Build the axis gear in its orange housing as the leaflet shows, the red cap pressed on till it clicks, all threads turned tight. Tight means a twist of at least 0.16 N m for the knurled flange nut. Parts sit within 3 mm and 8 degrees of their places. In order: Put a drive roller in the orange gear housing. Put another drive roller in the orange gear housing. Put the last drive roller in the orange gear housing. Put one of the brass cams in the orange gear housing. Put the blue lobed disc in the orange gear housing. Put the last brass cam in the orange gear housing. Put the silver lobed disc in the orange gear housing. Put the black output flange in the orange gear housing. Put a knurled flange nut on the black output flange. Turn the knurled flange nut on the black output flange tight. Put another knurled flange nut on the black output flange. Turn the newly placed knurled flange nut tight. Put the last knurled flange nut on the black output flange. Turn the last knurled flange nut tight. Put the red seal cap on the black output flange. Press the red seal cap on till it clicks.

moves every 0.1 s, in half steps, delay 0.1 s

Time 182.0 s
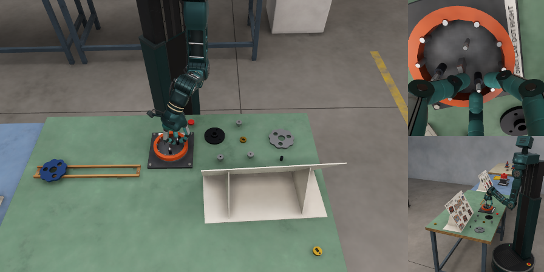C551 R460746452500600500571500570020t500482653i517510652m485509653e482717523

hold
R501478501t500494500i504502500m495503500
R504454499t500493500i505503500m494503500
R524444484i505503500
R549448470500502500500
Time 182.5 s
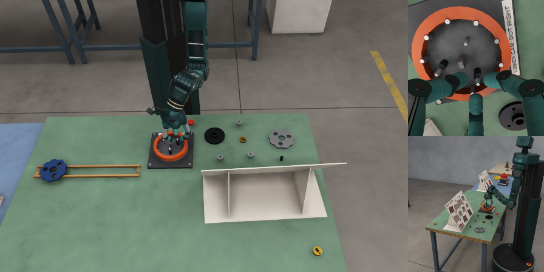C551 R461741452500600500571500570026t500478653i518511652m482511653e482717521

R576470454
R596496446501502499500
R604508446501504499500
R607508449500504500500
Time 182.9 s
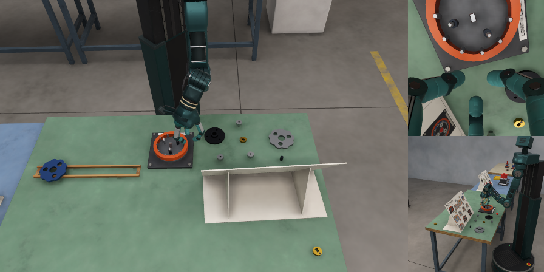C551 R476735444500600500572500569032t500476653i521512652m479512653e485715509

R610508457
R612508464500502500500
R614508473499504499500
R617506481
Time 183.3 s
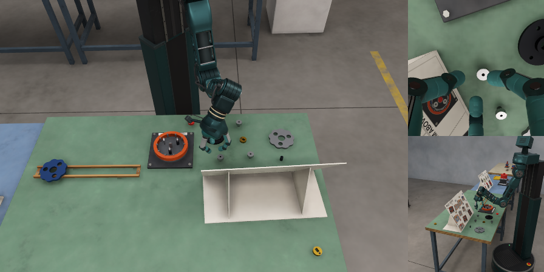C551 R500737434499600500574500567032t500476653i521512652m479512653e494711500

R619506491500502497500
R620506498501502499500
R619508505500502500500
R617506509499502499500
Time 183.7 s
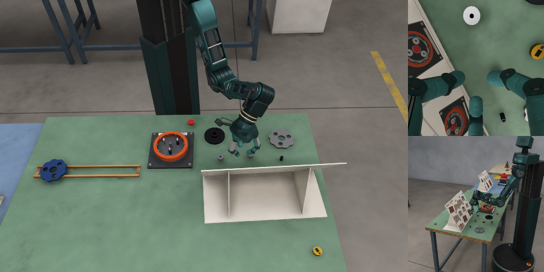C551 R526738432499600501575500566032t500476653i521512652m479512653e506706494

R619506514500502497500
R615508515500502497500
R598516512
R576526508500502500500
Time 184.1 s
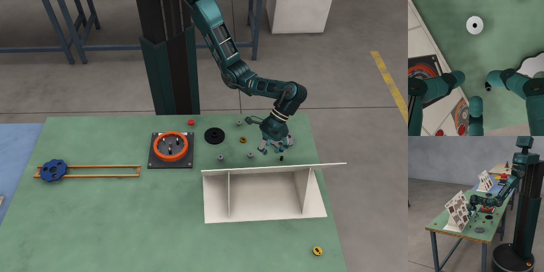C551 R551740434500600500576500564032t500476653i521512652m479512653e521699492

R544532504
R516530501
R501520501500500497500
hold
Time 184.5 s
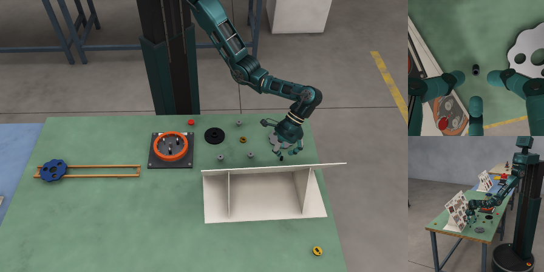C551 R562746436499600500577501564032t500476653i521512652m479512653e527694491

R499500499
hold
R500502500
R499514499
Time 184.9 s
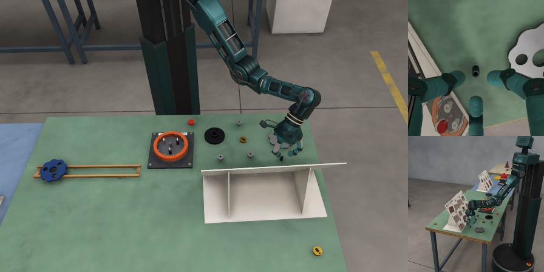C551 R562747436500600500577500564032t500476653i521512652m479512653e527694491

R497528500
R497534500
R499534499
R500528500
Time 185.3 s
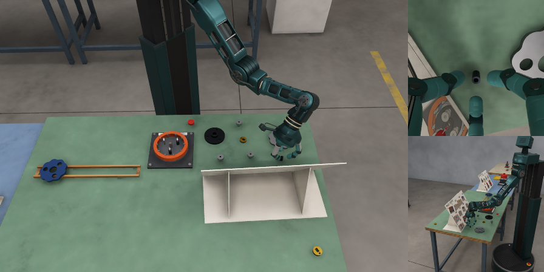C551 R562752436500600500577500564032t500476653i521512652m479512653e527695491

R500522500
R500512500
hold
hold
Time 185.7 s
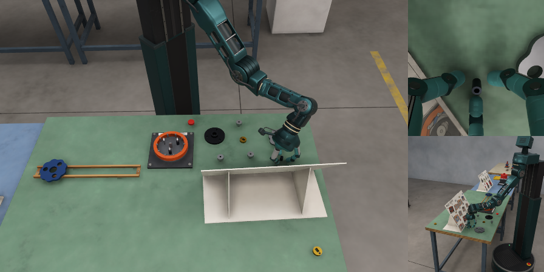C551 R562757436500600500577500564032t500476653i521512652m479512653e527694491

Rt500506500i496498500m505497500
hold
Rt500506500i496498500m505497500
Rt500506500i496497500m505497500
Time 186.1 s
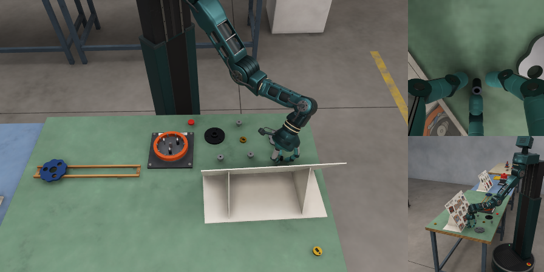C551 R562757435500600500577500564024t500481653i519511652m483510653e527694491

Rt500506500i496498500m505497500
Rt500506500i496498500m505497500
Rt500506500i495497500m506497500
Rt500506500m506497500
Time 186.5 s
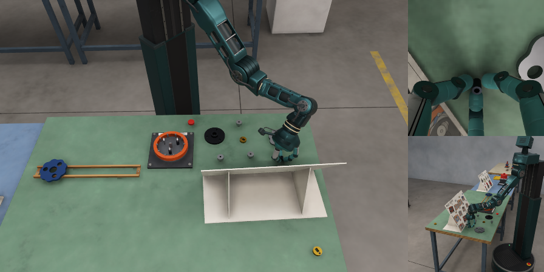C551 R562757435500600500577500564012t500487653i514508653m488507653e527695491

Rt500506500i495497500m506497500
Rt500503498i497498498m504497497
Rt500506496i492495495m508495494
Rt500508495i489494493m511494492
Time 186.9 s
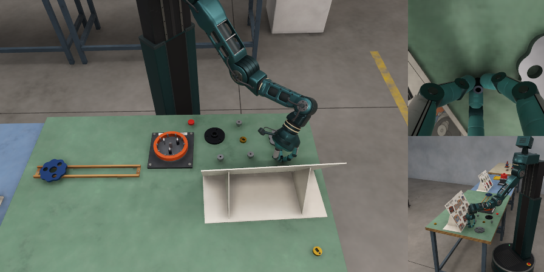C551 R562757435500600500577500564008t500490654i513508653m490506654e527694491

hold
Rt500507496
Rm509495495
hold
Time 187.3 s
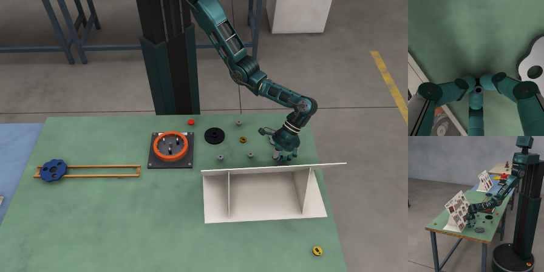C551 R562757436500600500577500564006t500491652i513507652m491505652e527695491

hold
R500478500
R500454500
R499438499
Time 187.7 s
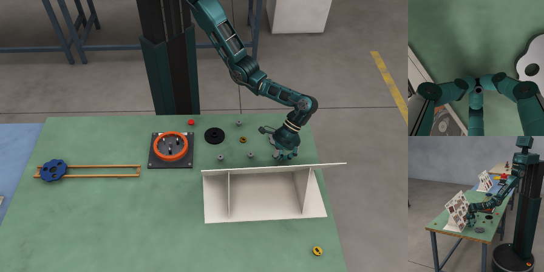C551 R562754435500600500577500564006t500491652i512507652m491505652e526695491

R489434497
R453444493
R414462488501498501500
R385480482
